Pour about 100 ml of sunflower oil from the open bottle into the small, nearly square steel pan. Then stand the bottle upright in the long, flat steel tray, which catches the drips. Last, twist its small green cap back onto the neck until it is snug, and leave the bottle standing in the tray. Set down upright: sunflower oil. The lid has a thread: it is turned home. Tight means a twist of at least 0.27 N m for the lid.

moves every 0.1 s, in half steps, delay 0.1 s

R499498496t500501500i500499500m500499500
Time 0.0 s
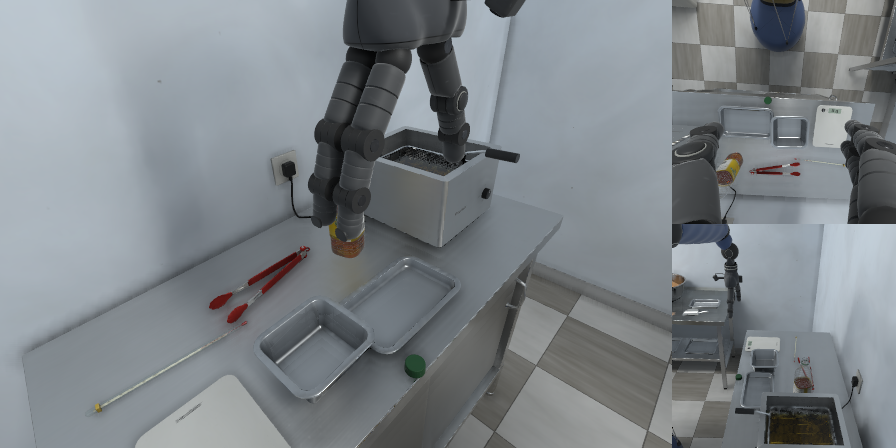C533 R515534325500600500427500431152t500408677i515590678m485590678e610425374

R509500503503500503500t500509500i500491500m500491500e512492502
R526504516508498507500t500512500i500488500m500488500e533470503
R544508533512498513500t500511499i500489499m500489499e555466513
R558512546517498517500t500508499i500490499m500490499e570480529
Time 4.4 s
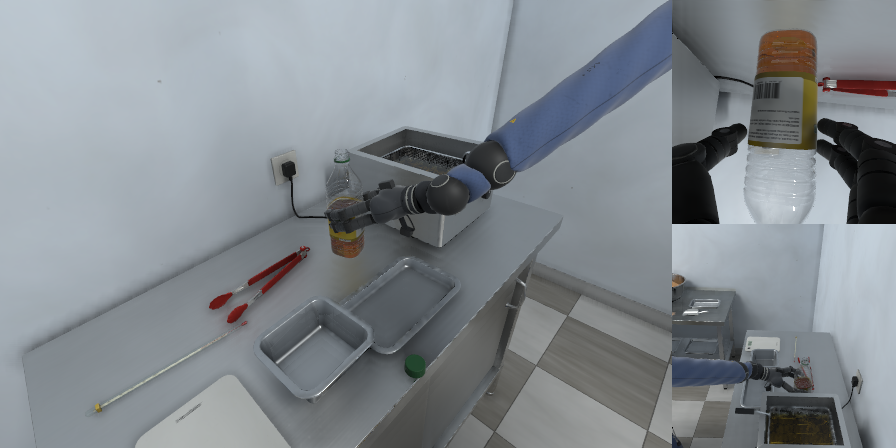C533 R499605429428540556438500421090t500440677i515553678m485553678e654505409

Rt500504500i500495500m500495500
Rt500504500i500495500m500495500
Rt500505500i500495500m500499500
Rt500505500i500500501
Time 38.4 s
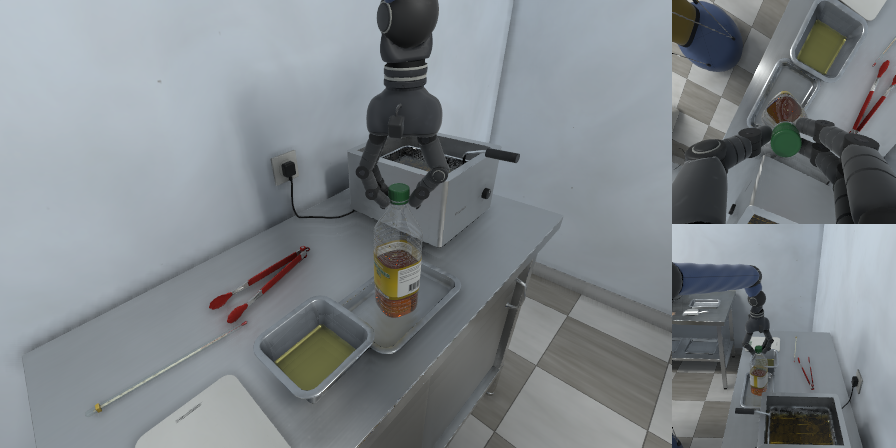C533 R523570379499600500406499535028t500473675i515524676m485525678e627452395

R503474492t500487500i500514501m500513500e498470489
R502460494t500482501i500519502m500518501e502470490
R501442496m500515500
R499422496m500509500
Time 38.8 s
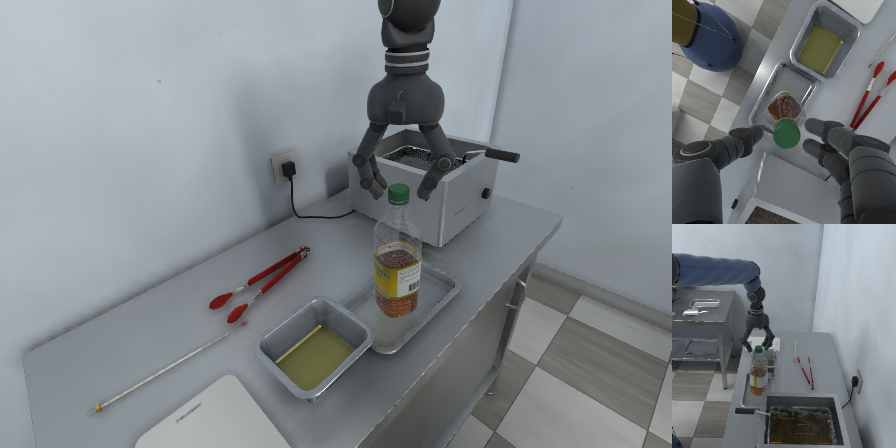C533 R523564379499600500406499535058t500459676i515539678m485540678e627445393

R499410497t500497500i500504500e506440477
R499414497e501424467
R499430496t500499500e501442473
R500458494
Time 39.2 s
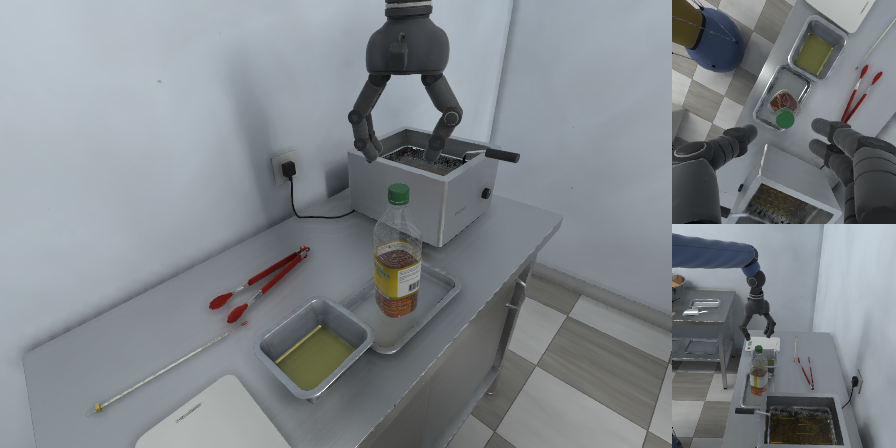C533 R523547379499600500406499535069t500454676i515545678m485545678e629433389

hold
hold
hold
hold
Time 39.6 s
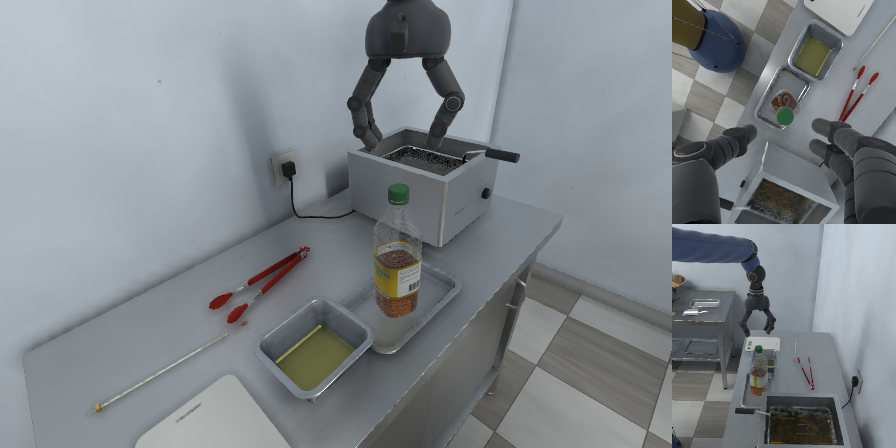C533 R523544379499600500406499535069t500453676i515545678m485545678e630429387

hold
hold
R500496494
hold
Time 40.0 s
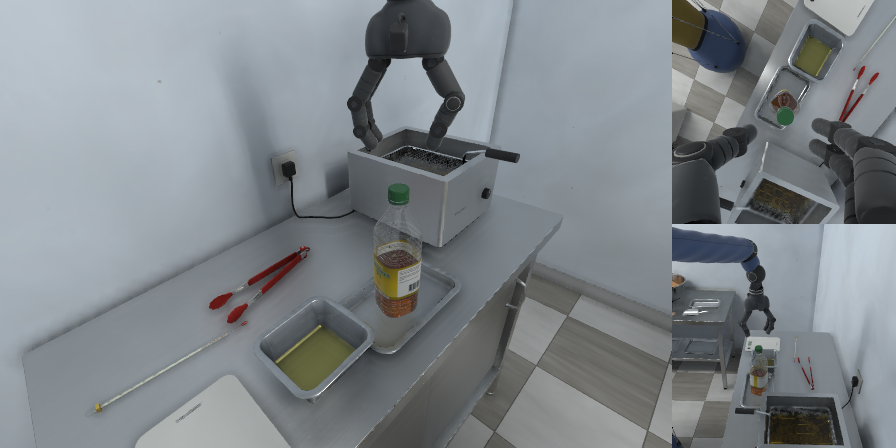C533 R523544379499600500406499535069t500453676i515545678m485545678e630429387

hold
hold
R501498496
hold
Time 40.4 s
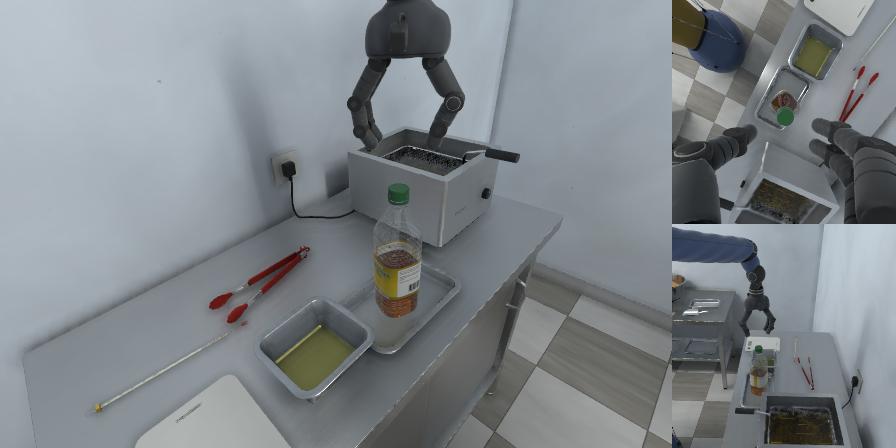C533 R523544378499600500406499535069t500453676i515545678m485545678e630429387

hold
R499498496
hold
hold
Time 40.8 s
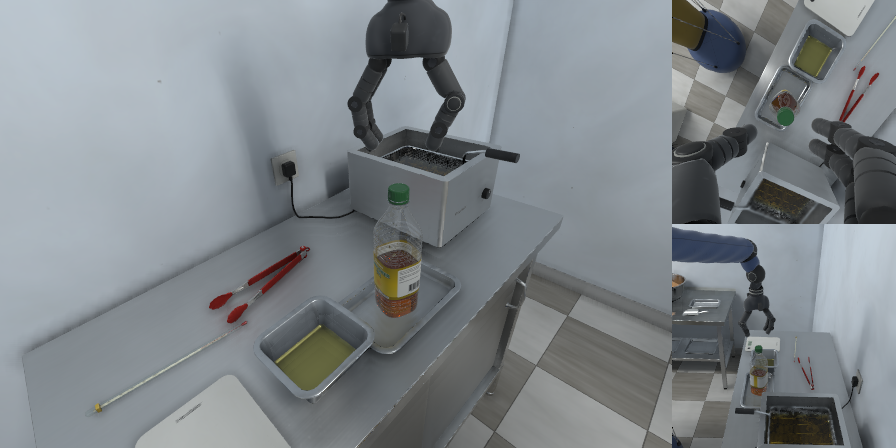C533 R523544378499600500406499535069t500453676i515545678m485545678e630429387

hold
hold
hold
hold
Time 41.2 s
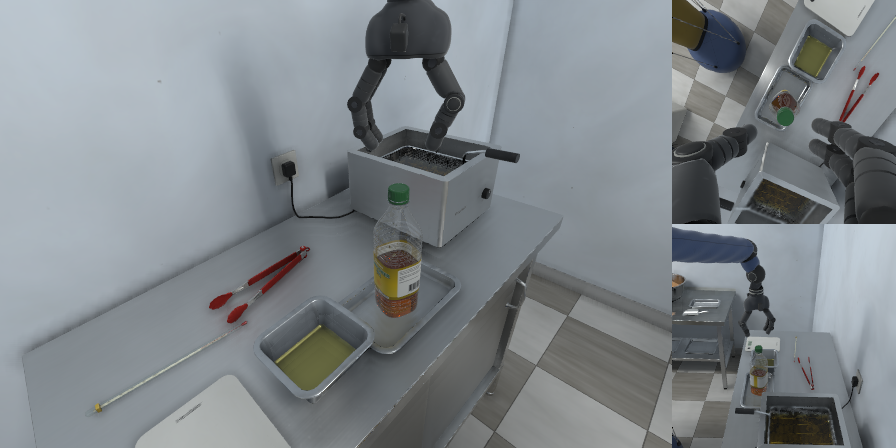C533 R523544378499600500406499535069t500453676i515545678m485545678e630429387

hold
hold
hold
hold
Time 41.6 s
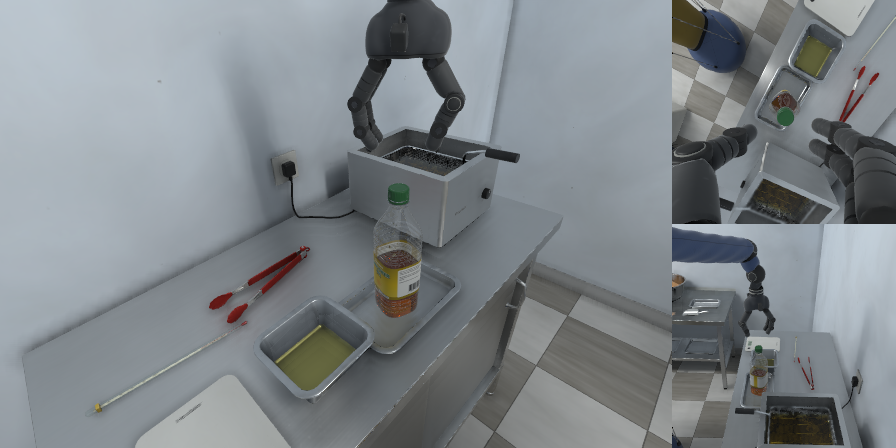C533 R523544378499600500406499535069t500453676i515545678m485545678e630429387

done
